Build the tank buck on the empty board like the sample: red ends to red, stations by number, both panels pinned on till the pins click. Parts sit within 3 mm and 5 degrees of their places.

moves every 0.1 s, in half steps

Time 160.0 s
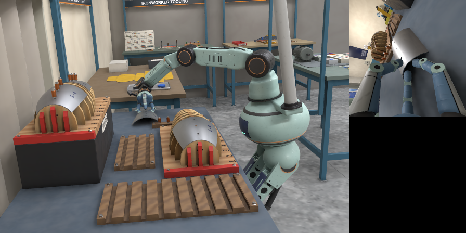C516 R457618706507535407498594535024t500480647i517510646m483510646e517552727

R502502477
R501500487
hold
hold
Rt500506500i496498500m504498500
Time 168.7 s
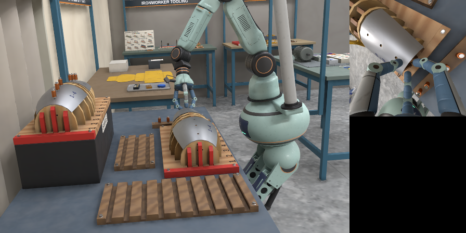C516 R507597640503582443494557582027t500479646i518511646m481511646e558477680

R499496487
R500496480
R501496478
R502496481
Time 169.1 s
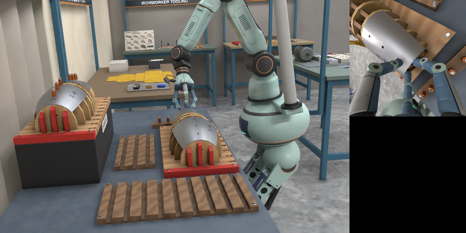C516 R507596635503582443494557582027t500479646i518511646m482511646e558477679

R501498483
R502498486i500498500
R501500487m500497500
R501500494m500499500
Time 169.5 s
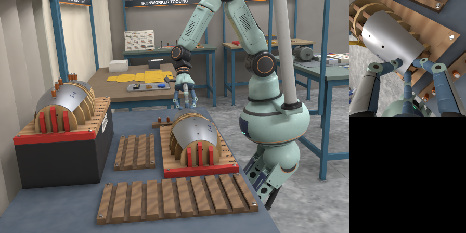C516 R507596633503582443494557582027t500479646i518511647m482511646e559476678

R499500497
Ri500498500
hold
hold
Rm501499500
Ri501497500m501498500
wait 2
R499492506
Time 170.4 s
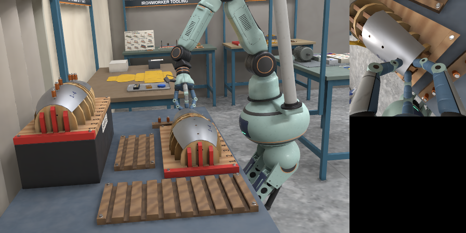C516 R507596633503582443494557582027t500479646i518511647m482511647e559477678

R498480519t500498500i503498500m499499500
R488466536504496500500i502500500m498501500
R475460548514490504500i501502500
R450492544526478509500
